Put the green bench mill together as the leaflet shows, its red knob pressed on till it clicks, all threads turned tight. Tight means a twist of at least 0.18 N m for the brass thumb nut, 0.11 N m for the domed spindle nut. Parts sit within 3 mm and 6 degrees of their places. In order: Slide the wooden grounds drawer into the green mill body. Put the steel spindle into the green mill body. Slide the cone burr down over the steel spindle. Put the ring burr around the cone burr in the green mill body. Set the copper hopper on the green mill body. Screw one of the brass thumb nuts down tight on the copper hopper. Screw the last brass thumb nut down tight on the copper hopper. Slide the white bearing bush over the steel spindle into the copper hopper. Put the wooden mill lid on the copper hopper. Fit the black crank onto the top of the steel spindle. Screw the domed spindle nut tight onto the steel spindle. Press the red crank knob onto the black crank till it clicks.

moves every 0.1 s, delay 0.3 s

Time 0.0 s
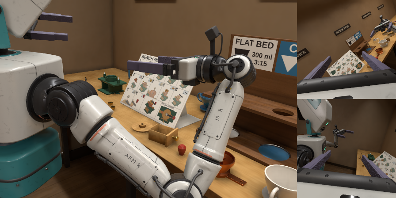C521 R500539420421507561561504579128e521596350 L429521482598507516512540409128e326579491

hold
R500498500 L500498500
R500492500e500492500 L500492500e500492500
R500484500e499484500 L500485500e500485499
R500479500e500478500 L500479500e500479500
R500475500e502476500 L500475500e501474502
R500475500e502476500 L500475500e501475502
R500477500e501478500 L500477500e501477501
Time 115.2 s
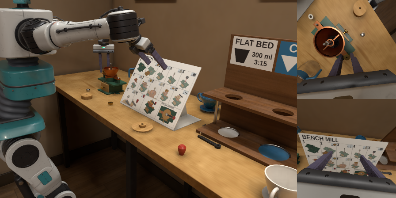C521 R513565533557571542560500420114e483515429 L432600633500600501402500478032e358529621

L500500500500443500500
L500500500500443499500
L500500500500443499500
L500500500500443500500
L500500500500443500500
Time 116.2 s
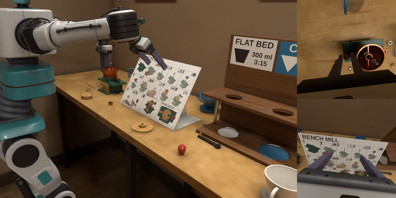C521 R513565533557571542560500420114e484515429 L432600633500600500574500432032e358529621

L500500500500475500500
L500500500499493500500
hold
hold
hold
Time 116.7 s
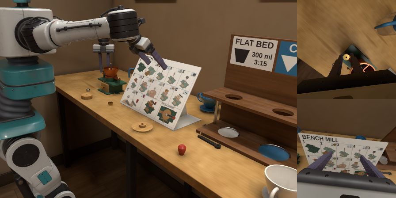C521 R513565533557571542560500420114e484514429 L432600633500600500600500503032e358529621

L501500500500509500500
L501500500500530500500
L501500500500548500500
L501500500500555500500
L501500500500556499500
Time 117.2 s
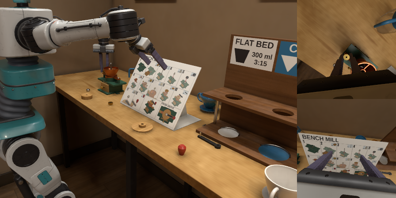C521 R513565533557571542560500420114e484514429 L432600633500600499600500492025e358529621

L501500500500555499500
L501500500500555499500
L501500500500555499500
L501500500500555499500e500496501
L501500500500556499500
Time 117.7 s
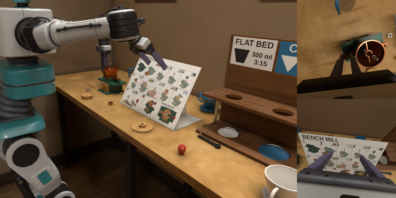C521 R513565533557571542560500420114e484514429 L432600633499600500544500410025e358529621

L501500500500556499500
L501500500500555499500
L501500499500555500500
L501500499500555500500
L501500499500555500500
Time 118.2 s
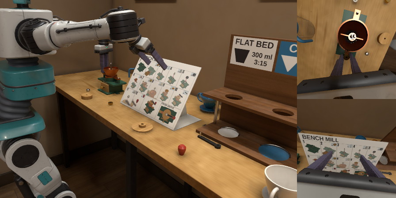C521 R513565533557571542560500420114e483515429 L432600633500600501443500418025e358528621

L501500499499555500500
L501500499499556500500
L501500500500557499500
L501500501500557499500
L501500500500557500500
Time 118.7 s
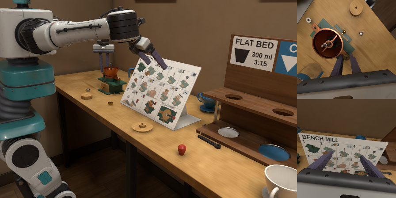C521 R513565533557571542560500420114e483515429 L432600633500600500400500507025e358529621

L501500499500547500500e501496500
L500500499500524500500
hold
hold
L501500499500503500500
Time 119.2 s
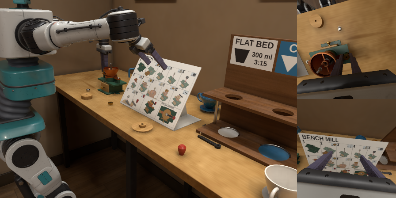C521 R513566533557571542560500420114e483515429 L432600633500600500446500584025e358529621

L501500499500505499500
L501500499500506499500
L500500499500507500500
L500500499500507500500
L501500499500507500500
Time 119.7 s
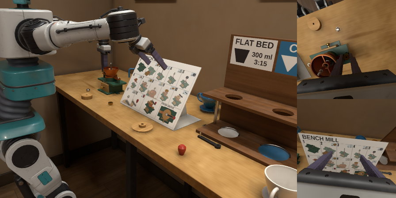C521 R513565533557571542560500420114e483515429 L432600633500600500450500587025e358528621

L501500500499507500500
L501500499499506500500
hold
hold
L500500499500501500510
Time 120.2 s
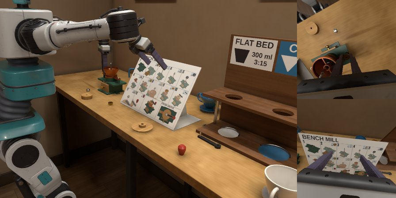C521 R513565533557571542560500420114e483515429 L432600633500600500461500592024e358528621

L500500499500501500508
hold
hold
hold
hold
hold
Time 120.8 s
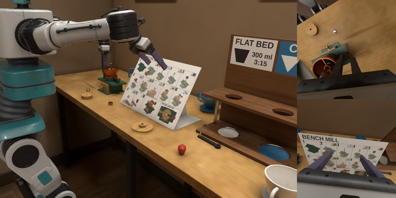C521 R513565533557571542560500420114e483515429 L432600633500600500463500593024e358528621

hold
L500500501500496500500
L500500501500475500500
L500500500500454500500
L500500500500445500500
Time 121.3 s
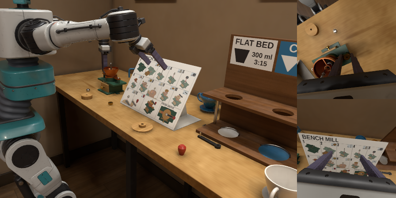C521 R513565533557571542560500420114e483515429 L432600633500600500462500593032e358528621

L500500500500447500468
L500500500500467500500
L500500500500488500500
hold
L501500500500503500500
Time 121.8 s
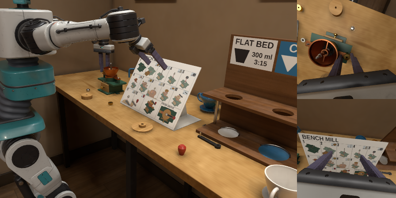C521 R513565533557571542560500420114e483515429 L432600633500600500406500535029e358529621

L501500500500521500500
L501500499500540500500
L501500499500548499500
L501500500500545499500
L501500499500527500500
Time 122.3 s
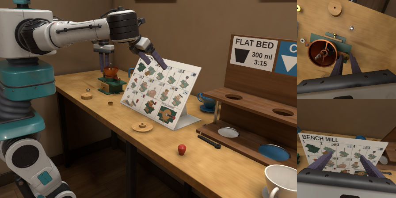C521 R513565533557571542560500420114e483515429 L432600633500600500413500549025e358529621

hold
hold
L500500499500503500500
L500500499500505500500
L500500499499506500500
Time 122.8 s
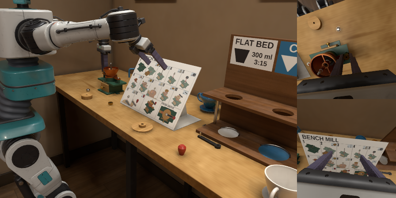C521 R513565533557571542560500420114e483515429 L432600633500600500448500585025e358529621

L501500499499506500500
L501500499500507499500
L501500499500507499500
L501500499500506500500
L501500499500506500500
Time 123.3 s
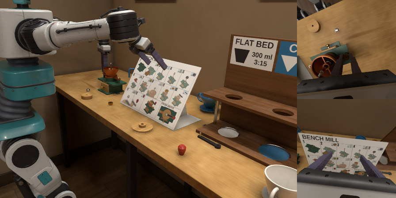C521 R513565533557571542560500420114e483515429 L432600633500600500455500589025e358529621

hold
hold
hold
hold
L500500500
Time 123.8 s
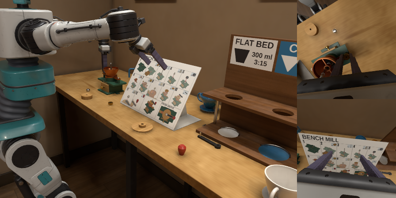C521 R513565533557571542560500420114e483515429 L432600633500600501463500593024e358529621

hold
hold
hold
hold
L500500500500500500514
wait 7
L500500500500487500500
L500500500500463500500
L500500500500446500500
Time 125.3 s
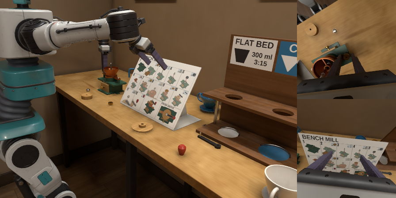C521 R513565533557571542560500420114e483515429 L432600633500600501463500593038e358529621

L500500500500442500500
L500500500499441500500
L500500500499441500500
L500500500500441500500
L500500500500441500500
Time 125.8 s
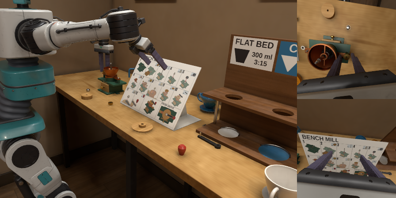C521 R513565533557571542560500420114e483515429 L432600633500600501412500547038e358529621

L500500500500442500500
L500500500499442500500
L500500500499441500500
L500500500500441500500
L500500500500441500500
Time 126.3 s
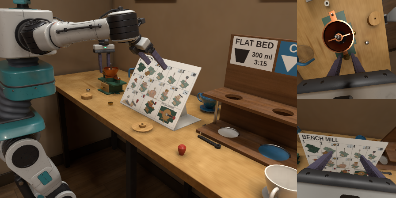C521 R513565533557571542560500420114e483515429 L432600633500600500419500441038e358530621

L500500500500441500500
L500500500500455500500
L500500500500479500500
hold
hold
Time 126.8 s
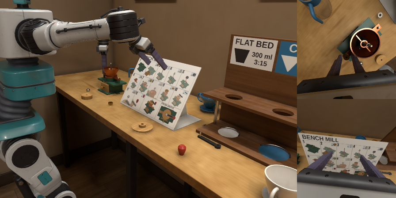C521 R513565533557571542560500420114e483515429 L432600633501600500519500402038e357531621

L500500499500500500500
hold
L500500500
hold
hold
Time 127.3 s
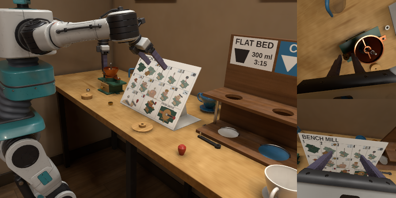C521 R513565533557571542560500420114e483515429 L432600633501600500537500407038e357531621

L500500500500500500462
hold
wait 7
L500500500499504500500
L500500500499510500500
L500500500500514500500
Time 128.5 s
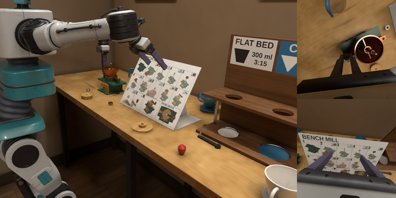C521 R513565533557571542560500420114e483515429 L432600633501600500537500407024e357531621

L500500500500513500500
L500500500500496500500
hold
hold
hold
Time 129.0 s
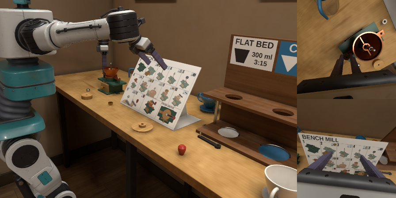C521 R513565533557571542560500420114e483515429 L432600633500600500522499402024e358531621

hold
L500500500500500500514
hold
hold
hold
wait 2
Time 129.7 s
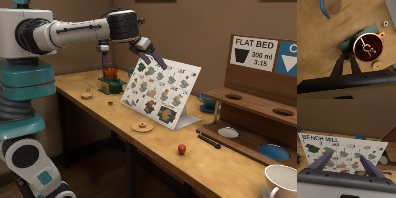C521 R513565533557571542560500420114e483515429 L432600633500600500528500404026e358531621

hold
L500500500500499500500
L500500500500498500500
hold
hold
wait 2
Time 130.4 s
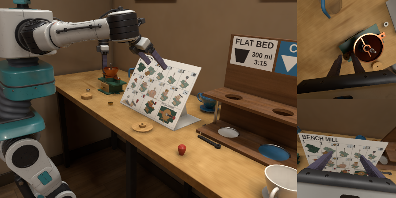C521 R513565533557571542560500420114e483515429 L432600633500600500530500405038e358531621

hold
L500500500500500500462
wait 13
L500500500500502500500
L500500500500506500500
L500500500500510500500
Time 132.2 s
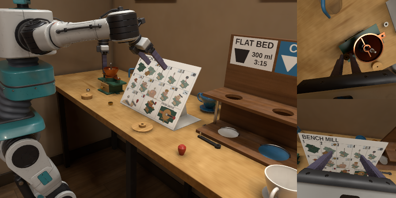C521 R513565533557571542560500420114e483515429 L432600633500600500530500405024e358531621

L500500500500510500500
L500500500500496500500
hold
hold
hold
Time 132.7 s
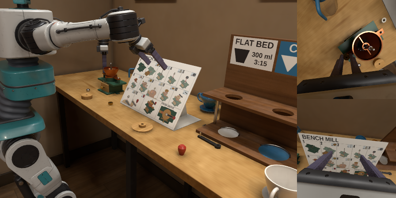C521 R513565533557571542560500420114e483515429 L432600633500600500521500402024e358531621

hold
L500500500500499500514
hold
hold
hold
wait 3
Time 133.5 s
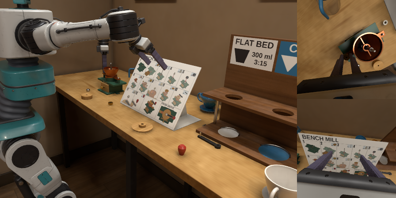C521 R513565533557571542560500420114e483515429 L432600633500600500526500403034e358531621

hold
L500500500500500500494
hold
hold
hold
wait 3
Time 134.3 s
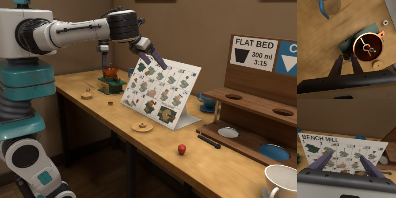C521 R513565533557571542560500420114e483515429 L432600633500600500527500404032e358531621

hold
L500486500
L499471498500500500514
L497468487
L493475474500499500500
L490486459
L489495447499498500500
L487503444
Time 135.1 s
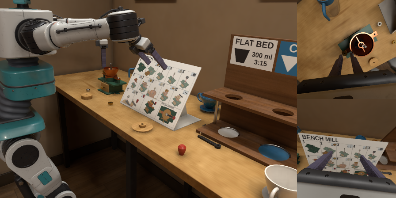C521 R513566533557571542560500420114e483515429 L431590630500600500527500404031e357527621

L489507444499498501500
L495510444500497501500
L503513444
L512517446499498501500
L519520450499497500500e537507486
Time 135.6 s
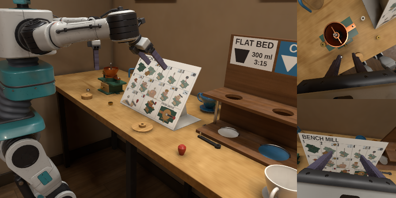C521 R513565533557571542560500420114e483515429 L425589601501600500530500405046e352527623

L527522455499498500500e540508482
L532523459499498500500e543511477
L535525462
L535525464500498499500
L532523466500498499500
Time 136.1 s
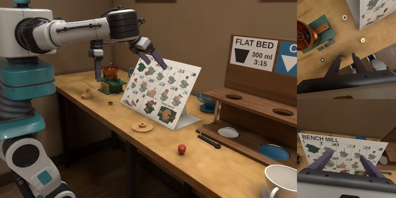C521 R513565533557571542560500420114e484515430 L435600573500600500534500406046e370530616

L528522471
L518522483500499499500
L507520494
L501512499
L500504500
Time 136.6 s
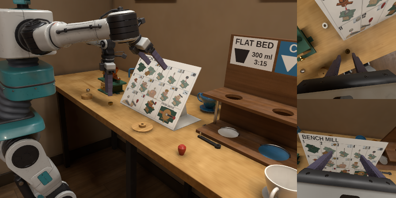C521 R513565533557571542560500420114e483515429 L452613555499600500537500407046e390538600

hold
hold
L500508502
L501517503
L500520502
L500517501
